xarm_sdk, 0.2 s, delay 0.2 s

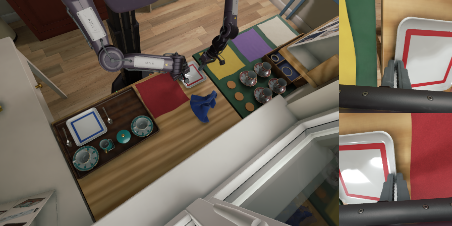R 332 156 16, 0 28 -96, -2 -96 -28, 5. L 334 317 16, -1 -27 -96, -2 -96 27, 5. Base. Camera 713 -294 886, -24 28 -93, 54 84 12
right.set_servo_cartesian([332.4, 155.5, 16.2, -163.6, 0.2, -1.1])
right.set_gripper_position(36)
left.set_servo_cartesian([333.9, 317.0, 16.4, 164.1, 0.1, -1.0])
left.set_gripper_position(36)
base.move(0.0, 0.0, 0.0)

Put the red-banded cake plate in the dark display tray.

right.set_servo_cartesian([332.0, 154.9, 20.9, -164.1, 0.1, -1.1])
right.set_gripper_position(3)
left.set_servo_cartesian([333.8, 317.9, 20.4, 164.3, 0.2, -1.0])
left.set_gripper_position(3)
base.move(0.1, -0.2, 0.0)
